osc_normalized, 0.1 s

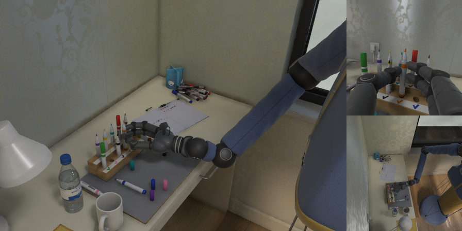R 789 -191 126, 98 18 -1, 18 -98 2, 9, tips 0 -17 176, 15 15 178, -15 14 178. Base. Camera 151 670 922, 39 -74 -56, -88 -48 3

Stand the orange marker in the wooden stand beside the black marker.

[0.000, -0.001, -0.013, 0.000, 0.000, 0.000, 1.00, 0.000, 0.000, 0.000, 0.000, 0.000, 0.000, 0.000, 0.000, 0.000, 0.000, 0.000, 0.000]
